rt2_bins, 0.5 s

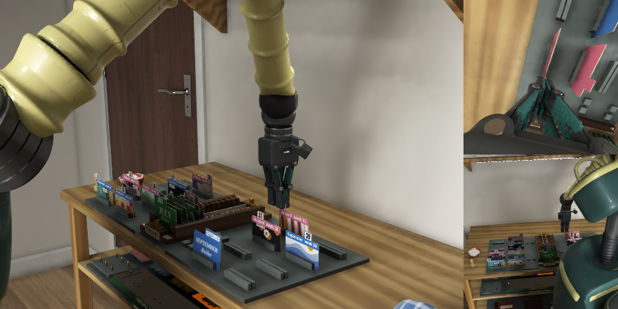R 739 -300 87, 0 0 -100, -93 35 0, 0. Camera -486 -1029 541, 80 56 -24, 57 -82 -2

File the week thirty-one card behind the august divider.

0 128 129 145 128 128 128 255
